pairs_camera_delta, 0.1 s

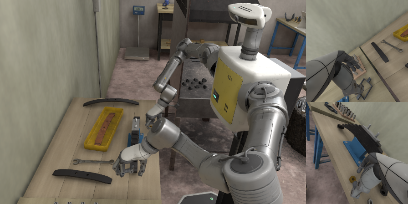R 3 155 1503, -5 86 51, -84 24 -48, 16, tips 16 28 122, 17 74 123, 7 47 80, -11 43 71. L -81 259 927, -5 85 52, 100 3 4, 50, tips 13 -17 134, 26 -84 135, 7 -84 135, -11 -44 72. Base. Camera 939, 5 -85 -52

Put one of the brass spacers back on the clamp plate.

R: position x=-2 y=+12 z=+8 rotation rx=+0.0 ry=+0.0 rz=+0.1 grip=+1 thumb thumb_x=+0 thumb_y=+0 thumb_z=+0 index index_x=+0 index_y=+1 index_z=+0 middle middle_x=+0 middle_y=+0 middle_z=+0 ring ring_x=+0 ring_y=+0 ring_z=+0 | L: position x=+0 y=+0 z=+0 thumb thumb_x=-1 thumb_y=+1 thumb_z=+0 index index_x=+0 index_y=-1 index_z=+0 middle middle_x=+0 middle_y=-1 middle_z=+0 ring ring_x=+0 ring_y=+0 ring_z=+0 | base forward=+0 left=+0 turn_left=+0.0
